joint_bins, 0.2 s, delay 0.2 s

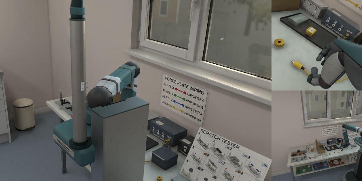R joints 65 75 127 -61 25, 239 -314 45, 25 5 -97, 10 -99 -3, 11, tips 18 28 106, 18 66 108, 6 43 75. Torso joints 872. Base. Camera -869 639 1012, 69 -63 -36, -66 -75 6

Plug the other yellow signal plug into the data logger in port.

120 134 120 130 127 30 128 128 128 128 128 128 128 128 128 128 128 128 128
